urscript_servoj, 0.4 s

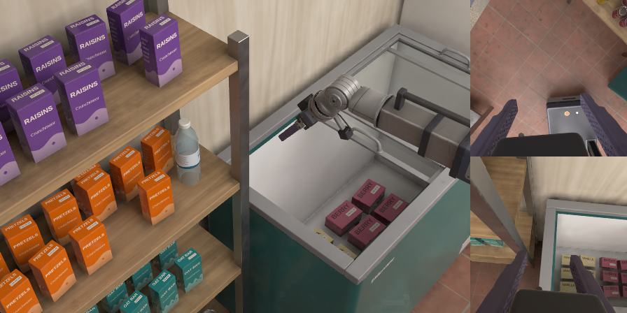R joints 40 54 83 -4 -56 6, 552 -613 1257, 39 -40 -83, -71 -70 1, 54. L joints 0 156 187 0 -90 0, 793 170 1217, 0 0 -100, 0 -100 0, 80. Torso joints 966. Camera 699 516 2328, 0 -70 -72, -100 2 -2
servoj([0.7050, 0.054, 0.083, -0.0612, -0.9844, 0.1004]) # right
rq_move(82) # right
servoj([0.0001, 0.156, 0.187, -0.0006, -1.5716, 0.0000]) # left
rq_move(0) # left
set_torso([0.966])

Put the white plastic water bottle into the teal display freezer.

servoj([0.5148, 0.057, 0.085, -0.2061, -0.9279, 0.3366]) # right
rq_move(70) # right
